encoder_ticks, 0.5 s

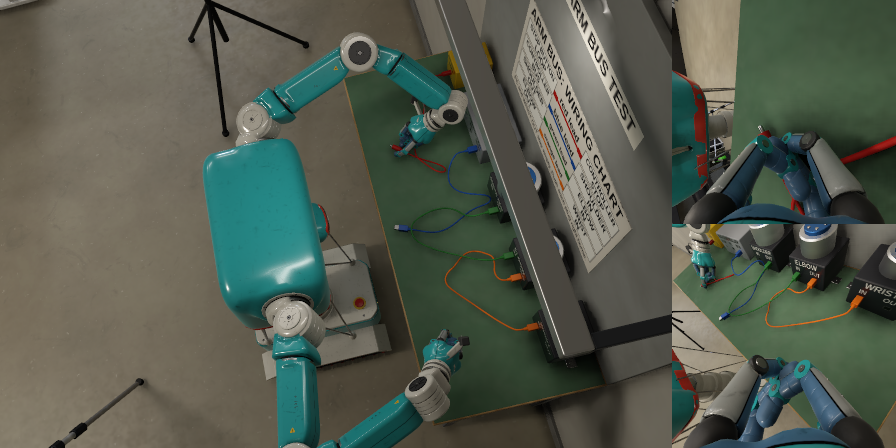R joints 107 122 -94 123 -42 54 -67, 385 -367 183, 43 61 -67, -2 -74 -68, 19, tips 0 9 111, -18 0 73, 0 41 123, 13 0 96. L joints 105 42 -116 75 142 -96 -88, 419 227 2, -66 7 -74, 44 84 -31, 16, tips 0 -8 111, -17 0 75, 0 -38 123, 13 0 97. Torso joints 333. Base. Camera 248 -586 1577, -4 37 -93, 97 -21 -12
3267,3434,980,3444,1574,2665,1287,19,0,9,111,-18,0,73,0,41,123,13,0,96,3241,2530,725,2903,3660,956,1044,16,0,-8,111,-17,0,75,0,-38,123,13,0,97,333,0,0,2048

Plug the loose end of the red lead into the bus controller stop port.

3267,3432,980,3443,1574,2665,1287,4,0,23,92,-17,0,80,0,41,123,14,0,97,3237,2525,724,2897,3661,952,1043,0,0,-23,92,-17,0,80,0,-16,117,14,0,97,333,0,0,2048
